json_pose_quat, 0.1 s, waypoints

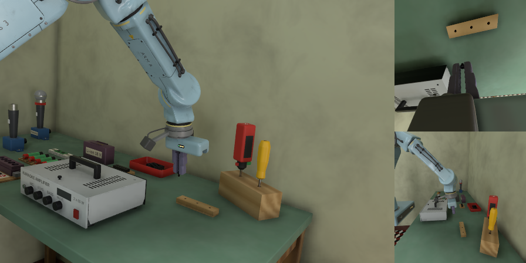R 584 -198 113, 13 0 -99, 1 -100 0, 7. Base. Camera -45 -663 352, 82 55 -18, 57 -82 10
{"arm": {"position": [0.584, -0.198, 0.113], "rotation": [0.001, -0.998, -0.004, -0.067], "gripper": 0.007}, "base": [0.000, 0.000, 0.000]}

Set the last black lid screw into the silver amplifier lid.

{"arm": {"position": [0.556, -0.161, 0.131], "rotation": [0.000, -0.998, -0.003, -0.065], "gripper": 0.005}}
